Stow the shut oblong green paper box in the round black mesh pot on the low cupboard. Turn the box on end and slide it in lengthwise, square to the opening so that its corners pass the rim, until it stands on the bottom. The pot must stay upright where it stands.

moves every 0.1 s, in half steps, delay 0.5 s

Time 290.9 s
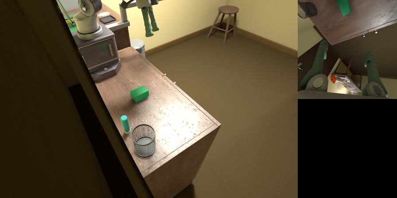C547 R496574413522593469522526594100

hold
R502502498498506500500
R503508494494514501500
R505516489488526503500
R505524485484540506500
R506528483480548502500
R508532483476550498500
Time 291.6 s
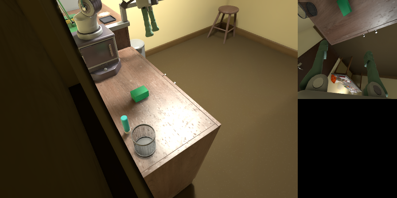C547 R496574412522593469522526594100

R508538481472556497500
R506546479469562493500
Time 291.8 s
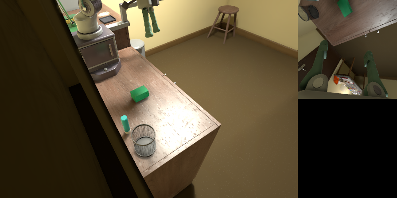C547 R497575412519592465529529591100

R504552479467568489500
R500560482468574483500
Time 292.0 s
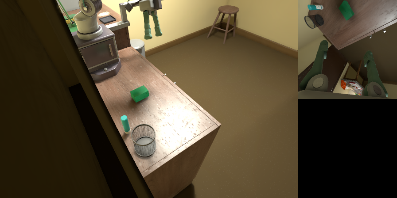C547 R497578410511590457542535584100

R498570482470578477500
R496578482471580475500
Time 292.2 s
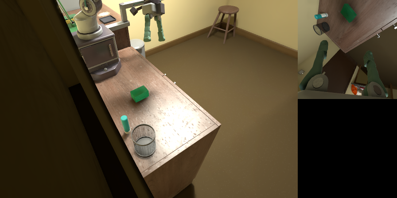C547 R498582408502585448557542571100

R494582484473580473500
R492584485473582471500
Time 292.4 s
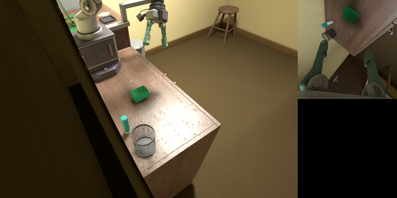C547 R499587406491579439572547550100

R490584485473580469500
R486582485473580471500
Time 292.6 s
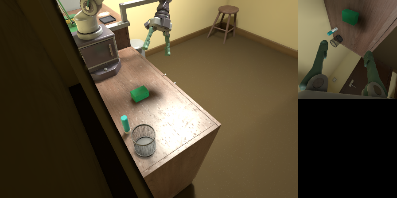C547 R499594404478572435586546522100

R482572484475574474500
R480556486480562478500
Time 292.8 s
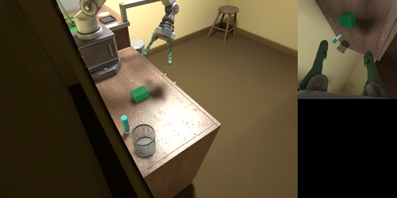C547 R499603402465568436592539491100

R483536490484542485500
R489516495491520493500
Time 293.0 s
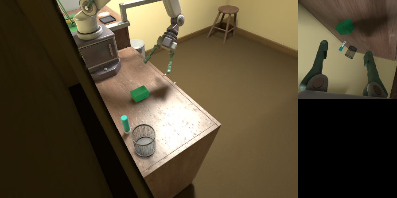C547 R498612400453566442588526460100

R498504500
hold
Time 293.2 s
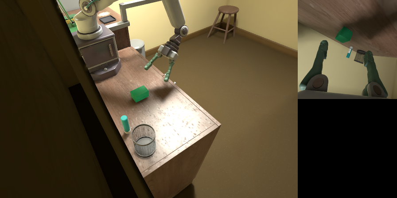C547 R496620398444566450574513434100

hold
hold
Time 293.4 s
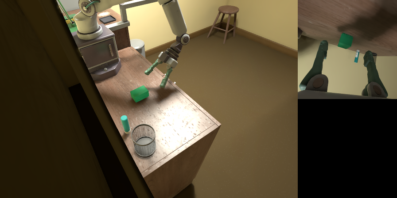C547 R494626397439567458559503419100

hold
hold
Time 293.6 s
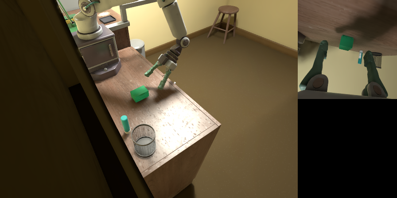C547 R493627397438567460554499416100

R487520493502500500480
R475538487502500500466
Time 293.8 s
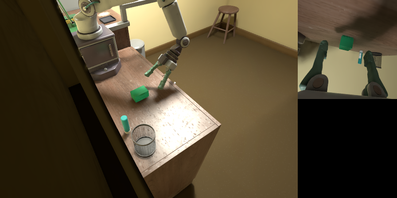C547 R493627397438567459554499416100

R470544485
R476540484500500500479
R480532486
R485526489
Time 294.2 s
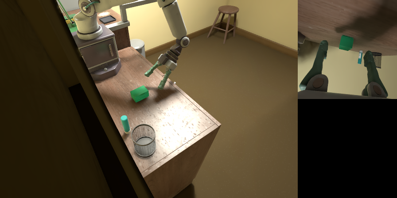C547 R493627397438567459555500416100

R491514495
hold
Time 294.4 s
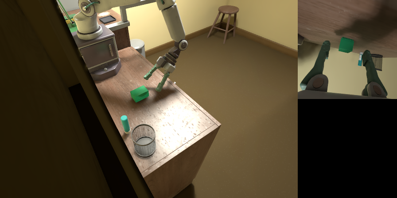C547 R491631395438568460555500416081

R500500500
R500500500500500500482
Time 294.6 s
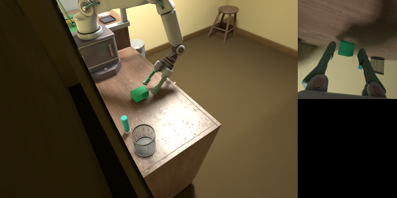C547 R488635394438568460555500416061

hold
hold
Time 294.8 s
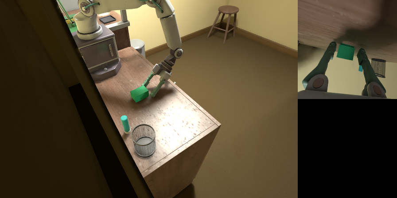C547 R486638393438567460555500416060

hold
hold
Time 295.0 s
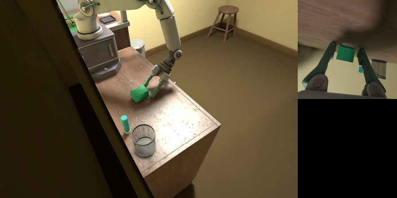C547 R486639392438568460555500416060

R500500500500500500496
hold
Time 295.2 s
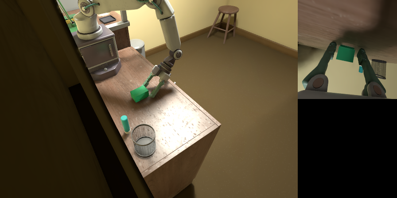C547 R486639392438568460555500416056

hold
R500480502493504495500
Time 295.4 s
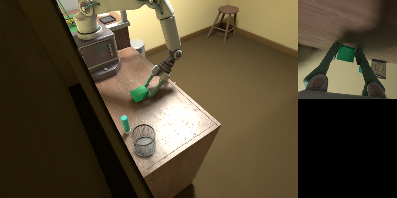C547 R486639392438568460555500416045

R504460498483510488500
R509446471465522471500
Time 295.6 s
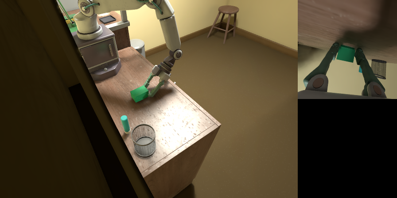C547 R486639392438568460555500416045

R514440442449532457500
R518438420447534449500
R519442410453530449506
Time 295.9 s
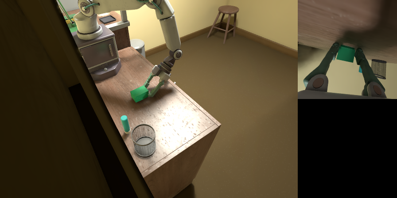C547 R486639392438568460555500416045

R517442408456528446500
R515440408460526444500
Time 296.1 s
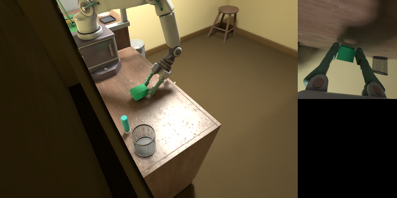C547 R486635392440568458552493415045

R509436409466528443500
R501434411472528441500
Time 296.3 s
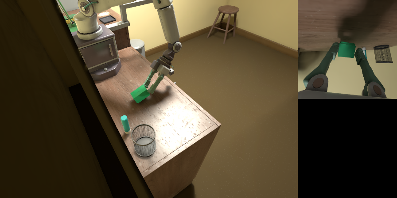C547 R488628386446569452539470413046

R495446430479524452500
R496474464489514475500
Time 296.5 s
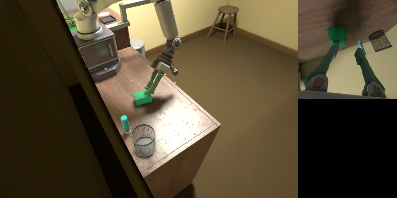C547 R490622377453570446521450416046

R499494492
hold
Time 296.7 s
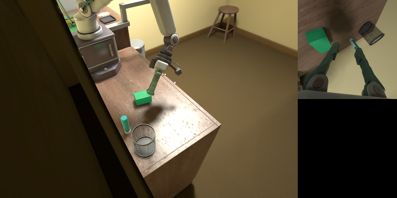C547 R491615367462570440501435424042

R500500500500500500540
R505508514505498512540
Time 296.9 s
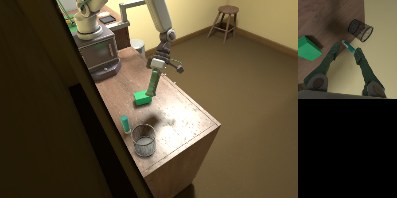C547 R491608357471571436478430432042

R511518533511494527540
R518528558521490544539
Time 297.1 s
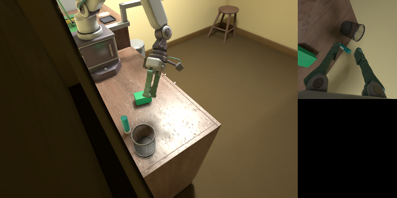C547 R491605353475572435466431436042

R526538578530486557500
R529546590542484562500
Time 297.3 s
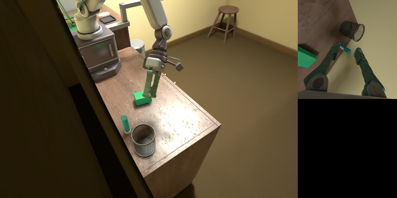C547 R491605353475572435466430437042

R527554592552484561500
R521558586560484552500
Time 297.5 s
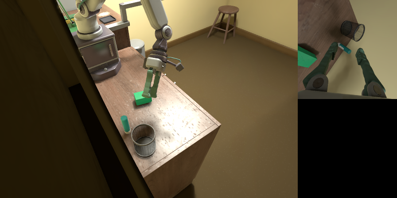C547 R491605354474572436469430435061

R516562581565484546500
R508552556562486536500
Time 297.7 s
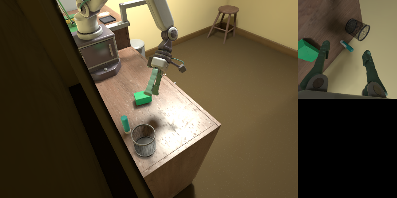C547 R493608359465571439482431430099

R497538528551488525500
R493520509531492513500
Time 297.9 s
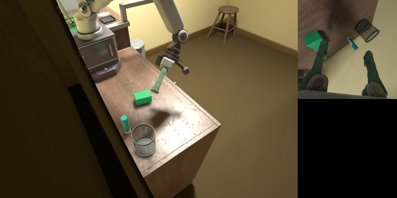C547 R496613369451569447501440420100

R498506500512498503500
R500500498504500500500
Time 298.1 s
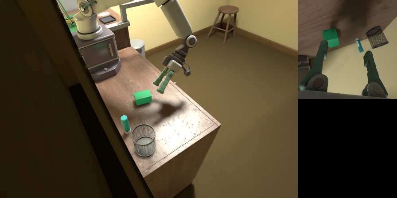C547 R499619378440568459516460410100

hold
R500500500
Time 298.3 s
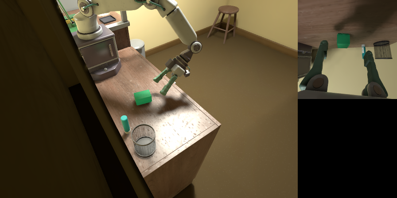C547 R500625385432567471525485405100

hold
hold
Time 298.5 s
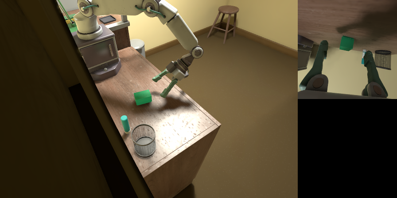C547 R499628387429566477529499404100

hold
hold
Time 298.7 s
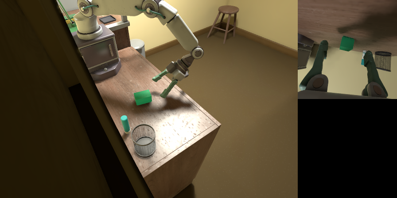C547 R499628386429567479529500404100

R487518495498500500480
R473534491498500500466
R469540489
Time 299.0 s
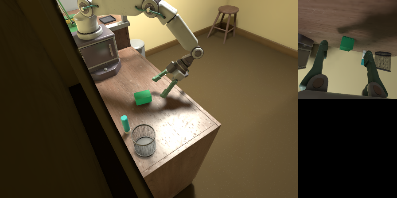C547 R499628386429567479529500404100

R473536491500500500479
R477532492
R483524494
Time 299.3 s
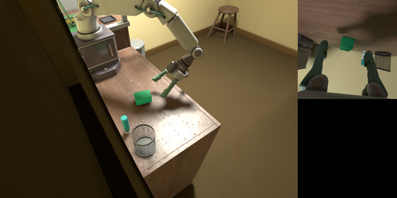C547 R499628386429567479529500404100

R490512497
R496504500
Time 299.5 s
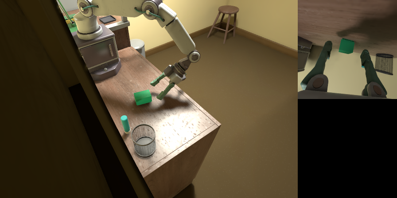C547 R495632385428566478529500404071

hold
R502500500500500500482
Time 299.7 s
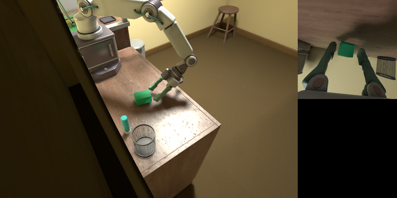C547 R492636384428566478529500404060

R500500500
hold
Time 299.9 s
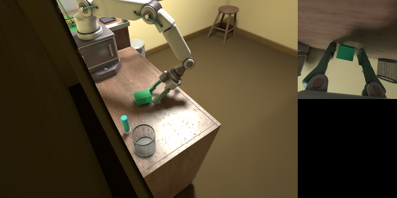C547 R491638384428566478529500404060

hold
hold
